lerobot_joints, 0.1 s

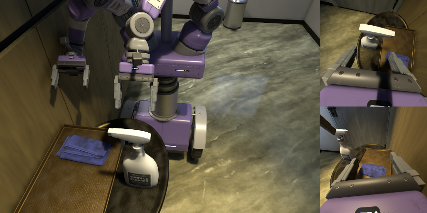R joints -15 57 -74 144 -48 -108 -166, 416 -303 863, 94 22 -25, 25 -96 12, 94. L joints -50 41 -25 101 137 -26 64, 535 -42 904, 56 0 -83, -1 -100 -1, 94. Torso joints 105. Camera 1011 81 1364, -72 -8 -69, -11 99 0
{"right_j1.pos": -14.9, "right_j2.pos": 56.6, "right_j3.pos": -73.8, "right_j4.pos": 144.4, "right_j5.pos": -48.3, "right_j6.pos": -107.8, "right_j7.pos": -166.1, "right_grip.pos": 100, "left_j1.pos": -50.5, "left_j2.pos": 41.3, "left_j3.pos": -24.8, "left_j4.pos": 101.2, "left_j5.pos": 136.9, "left_j6.pos": -26.0, "left_j7.pos": 64.2, "left_grip.pos": 100, "t1.pos": 104.7}

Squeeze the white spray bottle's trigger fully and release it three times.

{"done": true}
